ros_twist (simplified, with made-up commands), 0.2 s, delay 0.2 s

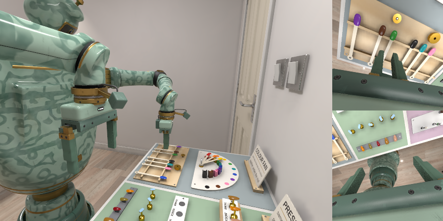R 385 -141 180, 0 0 -100, 0 -100 0, 110. L 428 228 51, 1 0 -100, 23 -97 1, 18. Base. Camera 653 -420 366, -32 92 -23, 94 34 2

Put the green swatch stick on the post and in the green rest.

right_twist: {linear: {x: 0.000, y: 0.000, z: 0.000}, angular: {x: 0.00, y: 0.00, z: 0.00}}
right_gripper: {position: 0.110}
left_twist: {linear: {x: -0.016, y: 0.002, z: -0.024}, angular: {x: 0.02, y: 0.01, z: -0.20}}
left_gripper: {position: 0.018}
cmd_vel: {linear: {x: 0.000, y: 0.000}, angular: {z: 0.00}}
